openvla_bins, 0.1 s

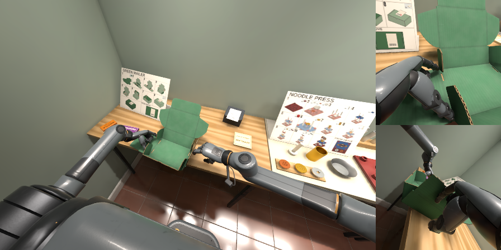R 64 154 624, -34 35 88, -75 -66 -3, 30, tips 17 14 123, 26 78 125, 6 44 75, -13 40 67. L -213 113 760, 58 72 39, -34 65 -68, 71, tips 17 13 122, 29 -105 124, 6 -44 75, -13 -40 67. Head 18 47. Camera 1452, 0 -68 -73

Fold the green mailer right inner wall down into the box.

137 129 128 128 129 129 81 128 128 128 128 128 128 128 128 128 128 128 128 134 132 124 128 125 124 188 128 128 128 128 128 128 128 128 128 128 128 128 128 128
